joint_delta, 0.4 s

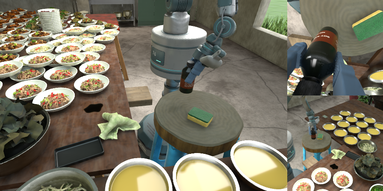R joints -73 38 121 -46 35 144, 256 385 925, 37 -20 -91, 49 87 1, 63. Torso joints 265. Camera 801 882 1325, -44 -70 -57, -85 52 1

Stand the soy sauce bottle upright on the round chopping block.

R452567494503475604491
